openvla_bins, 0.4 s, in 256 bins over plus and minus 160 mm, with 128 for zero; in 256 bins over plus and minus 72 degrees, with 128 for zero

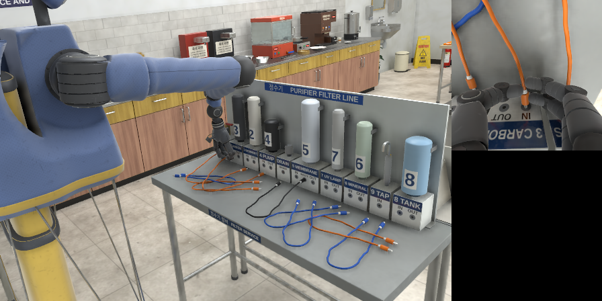R 4 39 1986, 21 86 46, -56 -27 78, 4, tips 0 -17 158, 15 5 160, -15 13 161. Camera 788, -8 -93 -36

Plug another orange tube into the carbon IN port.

132 124 131 128 128 128 0 128 128 128 128 128 128 128 128 128
